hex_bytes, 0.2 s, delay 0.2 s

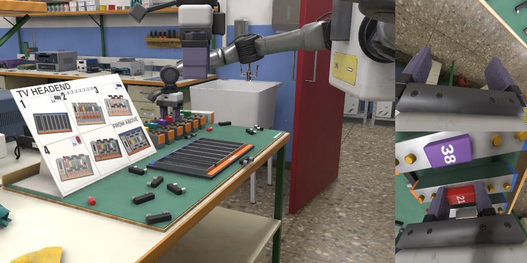R -112 341 1545, 0 100 0, -88 0 47, 43. L -1 65 692, 0 100 0, 7 0 100, 94. Base. Camera 417, 0 25 97, 100 1 0

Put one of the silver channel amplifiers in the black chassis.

85073967F800800800A61800800800800800800000800800800
